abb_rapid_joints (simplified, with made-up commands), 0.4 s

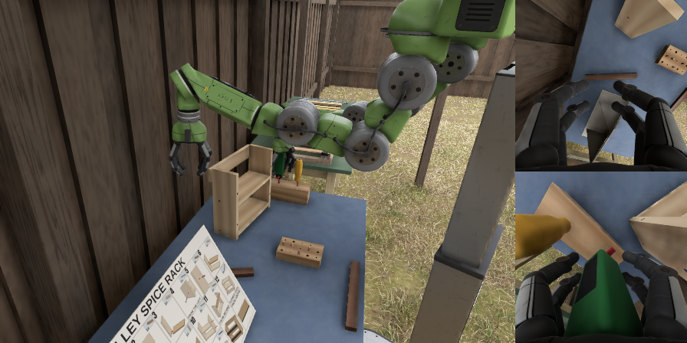R joints -6 38 11 38 149 103 84, 649 -139 138, 3 1 -100, 36 93 3, 62, tips 18 -39 146, 18 39 147, -18 39 146, -18 -38 147. L joints 24 19 71 20 54 -139 75, 570 406 351, 3 0 -100, -71 -70 -2, 35, tips 18 25 146, 18 -26 146, -18 -25 147, -18 25 147. Torso joints 847. Base. Camera -171 979 790, 58 -69 -43, -75 -66 3
T_ROB_R: MoveAbsJ [-5.6,38.3,11.4,37.7,148.6,102.8,84.5], v10, fine, tool0;
T_ROB_R: g_MoveTo 62.2;
T_ROB_R: Set_thumb [18.5,-39.3,146.3];
T_ROB_R: Set_index [18.4,38.9,146.8];
T_ROB_R: Set_middle [-18.4,38.7,146.3];
T_ROB_R: Set_ring [-18.4,-38.1,146.7];
T_ROB_L: MoveAbsJ [23.6,18.9,71.4,20.1,54.5,-139.5,74.9], v10, fine, tool0;
T_ROB_L: g_MoveTo 34.7;
T_ROB_L: Set_thumb [18.3,25.1,146.2];
T_ROB_L: Set_index [18.4,-25.5,146.5];
T_ROB_L: Set_middle [-18.4,-24.9,146.7];
T_ROB_L: Set_ring [-18.4,24.9,146.5];
Set_torso [847.5];
Set_base [0.0,0.0,0.0];

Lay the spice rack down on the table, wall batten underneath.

T_ROB_R: MoveAbsJ [-5.6,36.7,13.8,39.3,147.0,106.1,83.0], v30, fine, tool0;
T_ROB_R: g_MoveTo 59.9;
T_ROB_R: Set_thumb [18.6,-37.8,146.3];
T_ROB_R: Set_index [18.4,38.2,146.8];
T_ROB_R: Set_middle [-18.4,37.9,146.3];
T_ROB_R: Set_ring [-18.4,-38.5,146.7];
T_ROB_L: MoveAbsJ [23.6,18.9,71.5,20.1,54.5,-139.5,74.9], v10, fine, tool0;
T_ROB_L: Set_thumb [18.3,24.8,146.3];
T_ROB_L: Set_index [18.4,-25.6,146.4];
T_ROB_L: Set_middle [-18.4,-25.0,146.7];
T_ROB_L: Set_ring [-18.4,24.4,146.3];
Set_base [0.0,-0.1,0.0];
